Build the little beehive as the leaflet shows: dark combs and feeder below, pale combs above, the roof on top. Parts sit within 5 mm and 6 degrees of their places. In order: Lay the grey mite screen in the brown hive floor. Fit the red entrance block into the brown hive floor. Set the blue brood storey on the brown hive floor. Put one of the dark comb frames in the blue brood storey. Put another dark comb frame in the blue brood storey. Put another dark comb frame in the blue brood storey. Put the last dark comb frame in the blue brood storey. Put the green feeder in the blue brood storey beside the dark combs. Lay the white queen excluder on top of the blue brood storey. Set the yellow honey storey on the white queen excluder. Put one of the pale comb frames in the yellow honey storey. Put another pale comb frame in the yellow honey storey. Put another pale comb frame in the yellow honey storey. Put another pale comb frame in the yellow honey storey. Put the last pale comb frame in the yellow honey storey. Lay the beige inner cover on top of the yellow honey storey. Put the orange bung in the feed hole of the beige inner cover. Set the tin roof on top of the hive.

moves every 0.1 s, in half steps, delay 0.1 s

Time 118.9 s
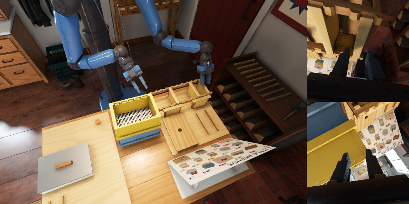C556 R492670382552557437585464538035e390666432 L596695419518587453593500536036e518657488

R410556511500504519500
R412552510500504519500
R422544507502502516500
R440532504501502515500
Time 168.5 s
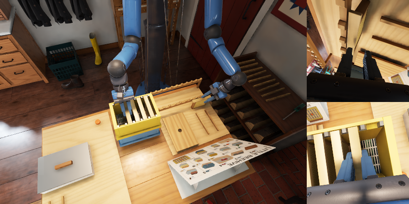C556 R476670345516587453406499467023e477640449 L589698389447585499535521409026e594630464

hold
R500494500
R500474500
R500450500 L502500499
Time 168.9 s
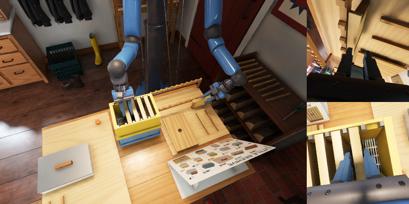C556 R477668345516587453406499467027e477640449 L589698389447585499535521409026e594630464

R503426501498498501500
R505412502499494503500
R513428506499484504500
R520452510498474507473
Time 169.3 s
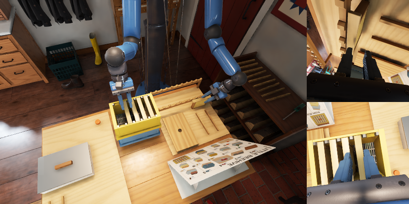C556 R477652345516586452407498464027e476639444 L589698389447585499535521409026e594630463

R526478512497468510500
R527496511497466510500
R530508513497464510500
R530510513497464510500
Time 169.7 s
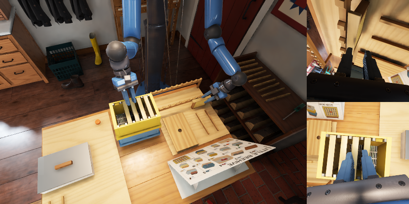C556 R483648348521587455419490442013e477638442 L589698389447585499535521409026e594630463

R528510513497466510500
R529510515497464510500
R529510515497464510500
R528508513495466510500
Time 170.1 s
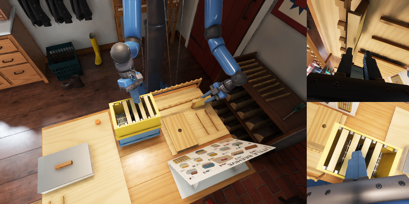C556 R490651351526588460439483423000e478639443 L589698389447585499535521409026e594630463

R528508513495464510500
R528508513498464511500
R528510513498466511500
R528510513497464510500
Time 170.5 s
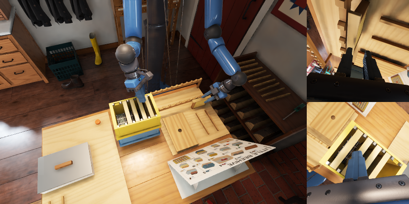C556 R496653353529589465464476410000e479639444 L589698389447585499535521409026e594630463

R528510513497464510500
R528508513497464510500
R527508516497464510500
R529508515495466510500
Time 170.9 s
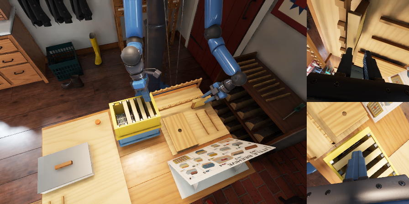C556 R503655356531591471492472404000e480639444 L589698389447585499535521409026e594630463

R528510513495466510500
R526510514497464510500
R526510514497464510500
R526510514497464510500
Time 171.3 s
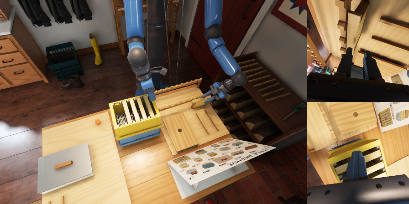C556 R509657360531592477521470407000e482639444 L589698389447585499535521409026e594630463

R526508514497466510500
R526508514497466510500
R526510514498464511500
R526510514496464512500
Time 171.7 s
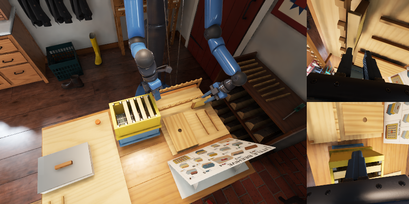C556 R515660363529594483547471417000e483639444 L589698389447585499535521409026e594630463

R526510514495464510500
R526510514497464510500
R526508514496464508500
R528508513494464506500
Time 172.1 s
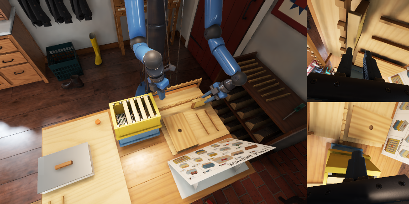C556 R521662365525596488571473435000e485638443 L589698389447585499535521409026e594630463

R528510513494466506500
R528510513494466506500
R528508513493464505500
R528508513492464503500
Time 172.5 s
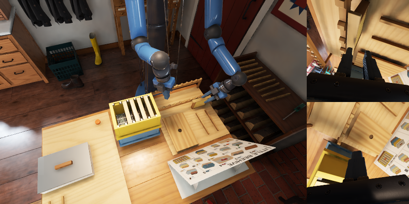C556 R526664368523597489585474455000e487638443 L589698389447585499535521409026e594630463

R528508513492464501500
R527510511491464499500
R528510513490464497500
R528508513489464498500
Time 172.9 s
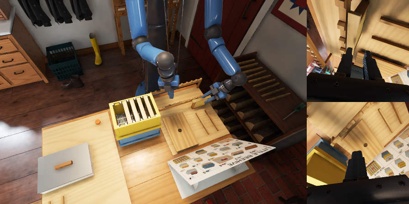C556 R534666371526596490595473486000e488639445 L589698389447585499535521409026e594630463

R530508513489464498500
R530508513490464495500
R528508513490464495500
R529508511490466495500
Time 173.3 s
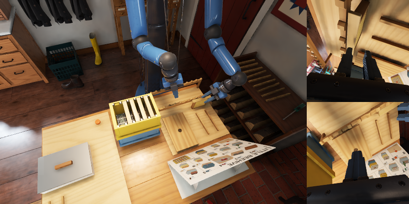C556 R540668374531595490594471515000e488639447 L589698389447585499535521409026e594630463

R530508513490466495500
R528508513490464495500
R528508513490464497500
R530508513490466495500
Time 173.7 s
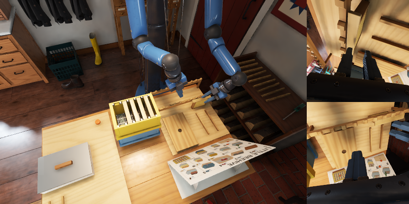C556 R547670376536593492586470542000e488639448 L589698389447585499535521409026e594630463

R530508513490466495500
R528508513490464495500
R528508513490464495500
R528508513490464495500
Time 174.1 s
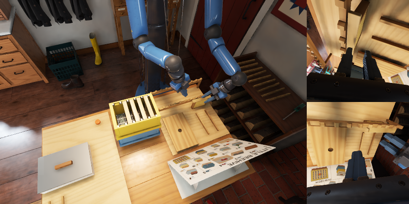C556 R553672379541591495569472566000e489639449 L589698389447585499535521409026e594630463

R529508515490464495500
R529508515490466495500
R528508513490466495500
R528508513490464495500
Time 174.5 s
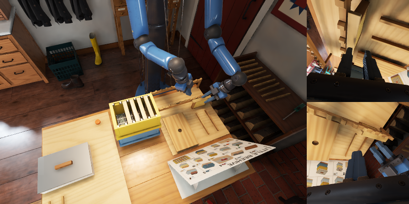C556 R560674382545589500548476585000e490639448 L589698389447585499535521409026e594630463

R528508513490464495500
R528508513490466495500
R526508514490466495500
R527508516489464498500
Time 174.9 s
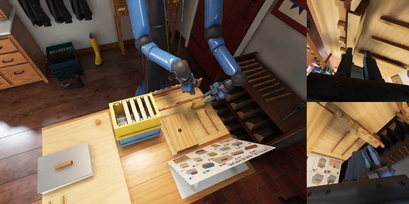C556 R566676385547588505522482596000e492638447 L589698389447585499535521409026e594630463

R529508515489464498500
R528508513490466495500
R526508514492466494500
R526510514490464495500
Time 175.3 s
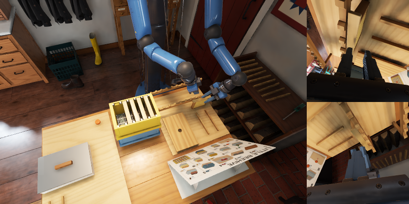C556 R572679389548587511494490599000e495637445 L589698389447585499535521409026e594630463

R526518514490466495500
R524530513490468497500
R519554510492474496500
R513572506495484498500
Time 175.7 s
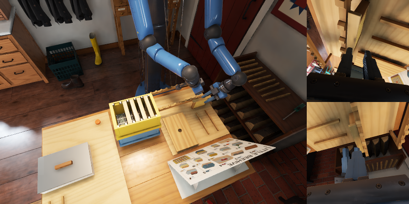C556 R578684391546587517469498595000e499636442 L589698389447585499535521409026e594630463

R504570505497492499500
R501554502
R498528501
hold
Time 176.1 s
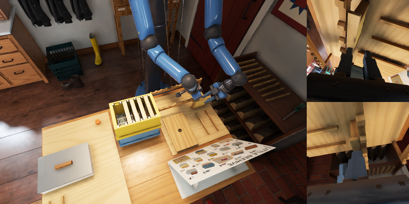C556 R579698392546587519463500593000e500635441 L589698389447585499535521409026e594630463

R500500500 L500498500
hold
hold
R500506500
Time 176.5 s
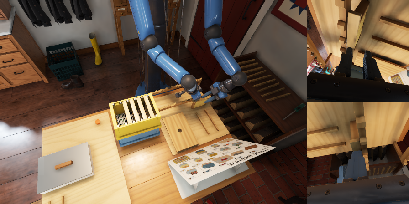C556 R579699392546587518464500593000e500635441 L589698389447585499535521409026e594630463

R499514498
R499514498
R499510498
R501504497503500501500
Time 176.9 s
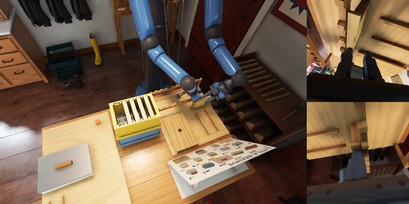C556 R579701392546587518464500593000e501635441 L589698389447585499535521409026e594630463

R501504497505500502500
R502504495508500504500
R504502492508500504500
R502504493508500504500
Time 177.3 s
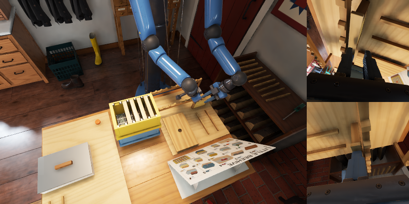C556 R580701390545587522464495593000e503634438 L589698389447585499535521409026e594630463

R502504495510500503500
R502504495510500503500 L500500500
R502504495508500504500
R502504495508500504500
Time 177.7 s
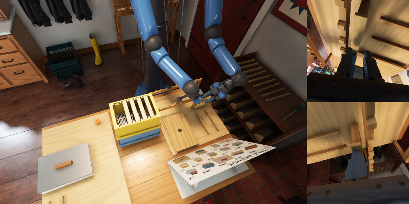C556 R580701389543586527464489593000e506631433 L589698389447585499535521409026e594630463

R502504495508500504500
R501504496508500504500
R502504495508500504500
R502504495508500504500
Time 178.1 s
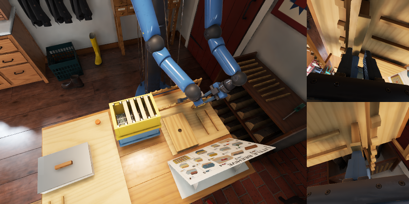C556 R581701387541585532464483592000e509628429 L589698389447585499535521409026e594630463

R501504496508500504500
hold
hold
R499504503
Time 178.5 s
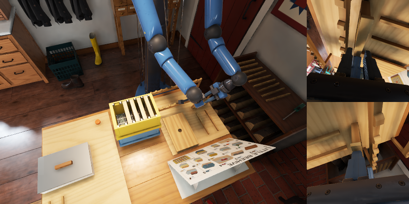C556 R581701386540584536464478591000e511625425 L589698389447585499535521409026e594630463

hold
L500502500501500502500
L501514502501500504500
L501528502503500503500
L498538505
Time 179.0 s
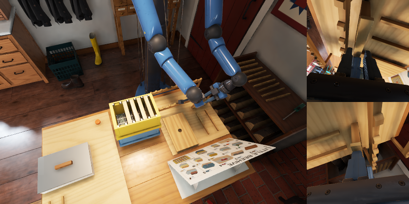C556 R581701386540584536464478591000e511625425 L589699389446584499535522409026e595630462

L496540508
L498524507
L499506503
hold
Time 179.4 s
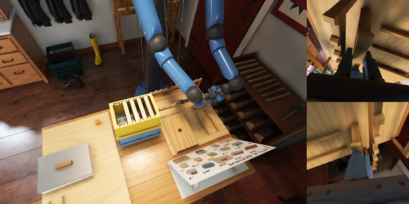C556 R581701386540584536464478591000e511625425 L588706391445584501535523409026e595628461

L500500500500500500474
hold
hold
hold
